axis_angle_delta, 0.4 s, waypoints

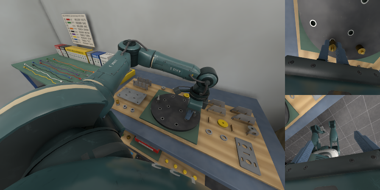R 303 -180 344, 0 0 -100, 0 -100 0, 110. L 450 141 65, -1 0 -100, 94 35 -1, 19. Base. Head 49 40. Camera 85 64 443, 50 58 -64, 76 -65 0

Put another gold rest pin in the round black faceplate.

right position: 0.0 0.0 0.0
left position: -0.1 0.0 -0.9; rotation: 0.35 -0.94 0.04 0.6; gripper: 1.0
base: 0.0 0.0 0.0
